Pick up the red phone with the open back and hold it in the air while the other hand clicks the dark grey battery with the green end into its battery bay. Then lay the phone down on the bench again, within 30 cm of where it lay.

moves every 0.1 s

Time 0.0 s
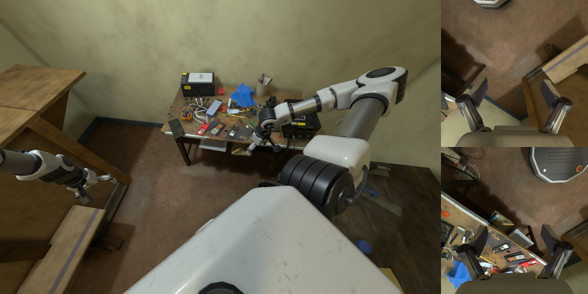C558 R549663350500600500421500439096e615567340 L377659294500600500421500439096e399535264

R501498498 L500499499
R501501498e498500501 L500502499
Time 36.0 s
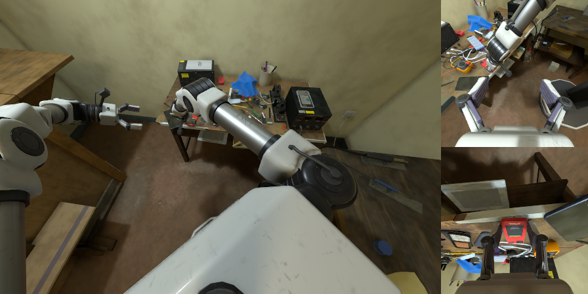C558 R454681409509590542402500522049e488577342 L418617358580550533538500408096e410554278

L501500499
hold
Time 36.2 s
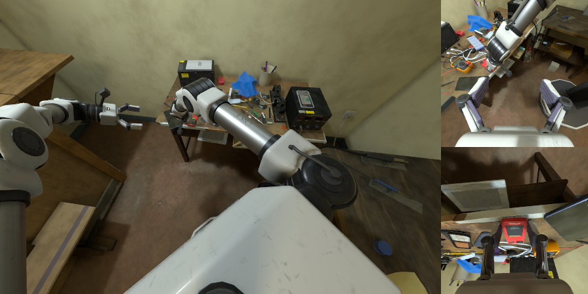C558 R454681409509590542402500522049e488577342 L418617358580550533538500408096e410554278

L501499499
hold
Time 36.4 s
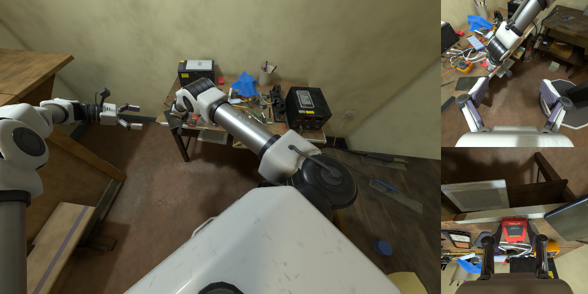C558 R454681409509590542402500522049e488577342 L418617358580550533538500408096e410554278

R501500498500500500515
hold
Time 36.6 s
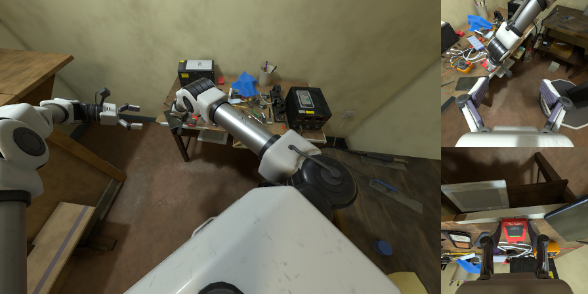C558 R454681408510590542402500522060e488578342 L418617358580550533538500408096e410554278

hold
hold
R501497499
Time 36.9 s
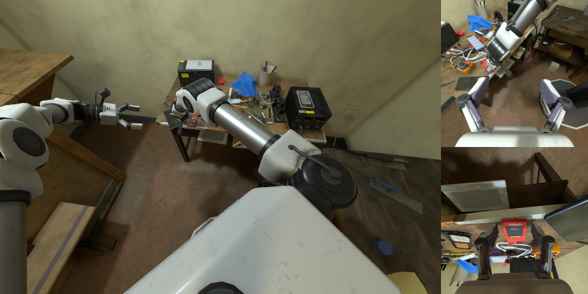C558 R454681408509590542402500522064e488578342 L418617358580550533538500408096e410554278

R501493499
R501487498
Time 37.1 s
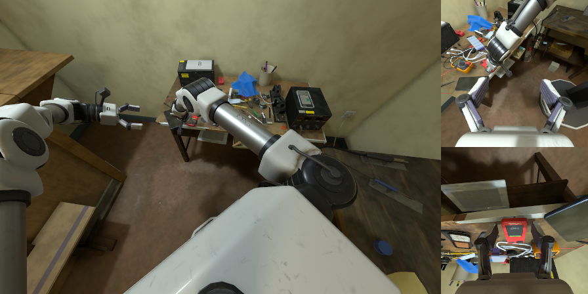C558 R454680408509590542402500522064e488577342 L418617358580550533538500408096e410554278

R501476498
R501464498500500500517
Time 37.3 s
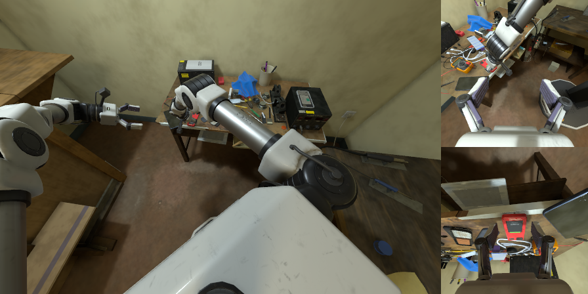C558 R454677408509590542402500522064e488573342 L418617358580550533538500408096e410554278

R501454499
R501450499500500500531
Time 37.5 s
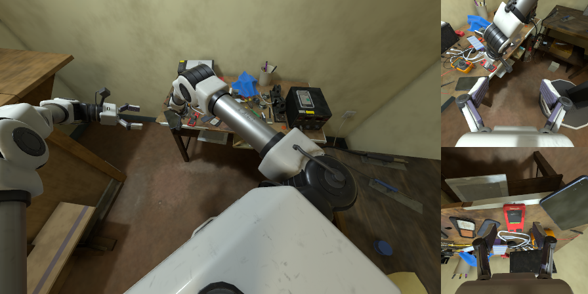C558 R454668408509590542402500522077e488565341 L418617358580550533538500408096e410554278

R501457498
R501470498
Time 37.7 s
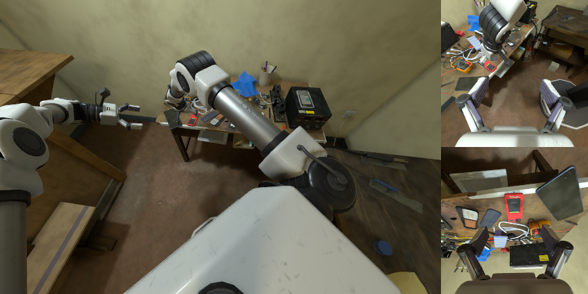C558 R454659408509590542402499521095e488557341 L418617358580550533538500408096e410554278

R501485499
hold
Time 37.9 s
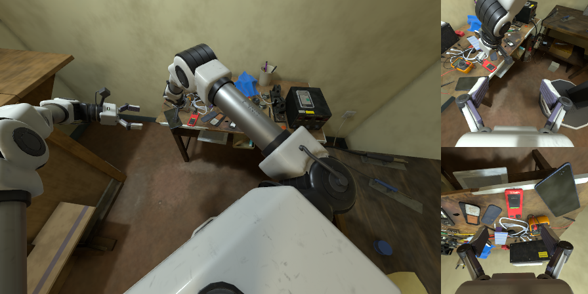C558 R454656408509590542402500521096e489554340 L418617358580550533538500408096e410554278

hold
hold
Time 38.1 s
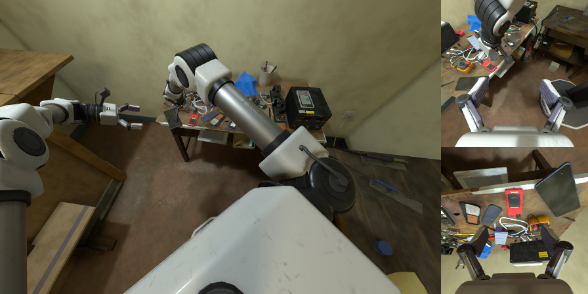C558 R454656408509590542402500522095e489554340 L418617358580550533538500408096e410554278

hold
hold
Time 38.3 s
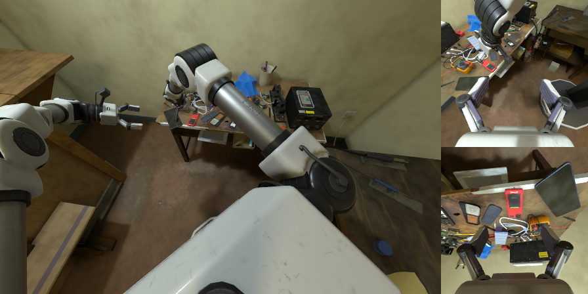C558 R454656408509590542402500522096e489554340 L418617358580550533538500408096e410554278

hold
hold
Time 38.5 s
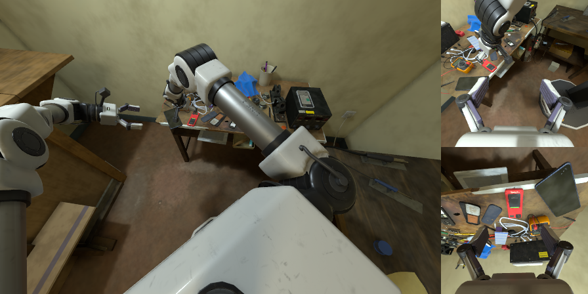C558 R454656408509590542402500522096e489554340 L418617358580550533538500408096e410554278

hold
hold
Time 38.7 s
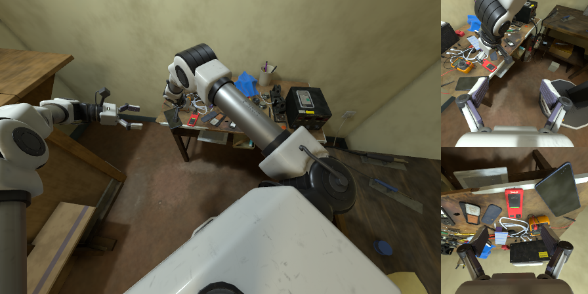C558 R454656408509590542402500522096e489554340 L418617358580550533538500408096e410554278

done
